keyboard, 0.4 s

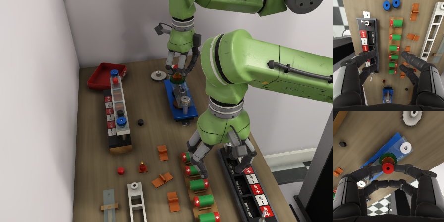R 32 575 834, 0 100 0, 49 0 87, 18, tips 18 -17 131, 18 17 131, -18 7 127, -18 -7 127. L 91 533 441, 1 100 0, -98 1 -18, 56, tips 18 36 147, 18 -36 147, -18 -36 147, -18 36 147. Base. Camera 683, -2 66 75, 100 3 0

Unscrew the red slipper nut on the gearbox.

R> d1 w14 q43 x14 thumb 0 -4 1 index -1 5 2 middle 0 4 2 ring 0 -4 2
